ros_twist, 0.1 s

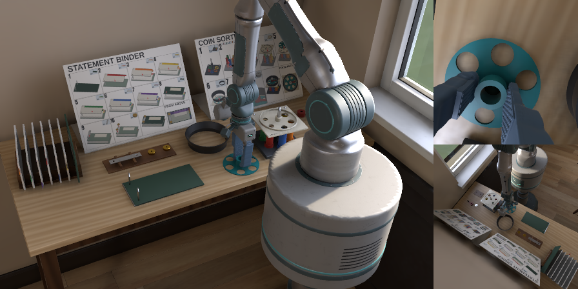R 406 79 19, -1 0 -100, 100 9 -1, 35. Base. Camera -826 689 1076, 74 -32 -59, -37 -93 3

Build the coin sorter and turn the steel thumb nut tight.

twist: {linear: {x: 0.003, y: -0.006, z: 0.098}, angular: {x: 0.00, y: 0.00, z: 0.00}}
gripper: {position: 0.025}
cmd_vel: {linear: {x: 0.000, y: 0.000}, angular: {z: 0.00}}
